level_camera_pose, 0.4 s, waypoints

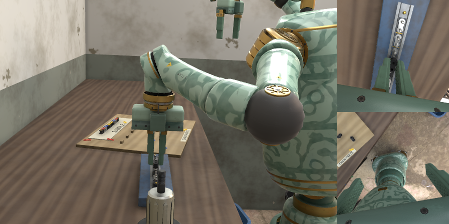R 212 33 1343, 0 100 0, 59 0 81, 110. L -14 300 792, 0 100 0, 100 0 3, 11. Camera 1205, 1 23 97, 100 -5 0
R553508586500600500559500581110 L496575448500600500600500503011

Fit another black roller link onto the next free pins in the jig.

L496578448500600500600500503008
